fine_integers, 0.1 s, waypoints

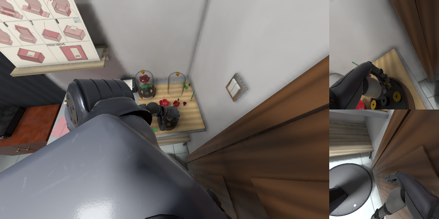R 152 -164 808, -43 0 -90, 89 15 -43, 96, tips 15 -12 123, 21 106 124, 4 106 125, -13 107 122, -28 104 102. L 329 247 872, 9 -1 -100, -92 38 -9, 2, tips 16 -37 124, 24 -54 126, 7 -54 125, -10 -42 56, -22 -41 51. Base. Head 51 60. Camera 91 51 1537, 31 38 -87, 77 -63 0
15247,-16387,80797,-18123,-21000,4054,9600,1493,-1203,12306,2112,10565,12424,394,10633,12532,-1255,10669,12162,-2816,10436,10223,32877,24686,87184,-17040,25541,-920,181,1570,-3743,12378,2387,-5441,12570,663,-5408,12524,-1036,-4193,5633,-2196,-4146,5133,0,0,0,8849,10512

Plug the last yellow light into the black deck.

15273,-16374,80732,-18181,-21003,3995,9600,1492,-1200,12307,2112,10562,12425,393,10631,12533,-1256,10666,12164,-2816,10434,10224,32878,24689,86674,-17076,25607,-772,0,1670,-5343,11778,2187,-4540,12169,563,-4507,12023,-1056,-4215,5620,-2136,-4167,5189,30,8,-3,8679,10474
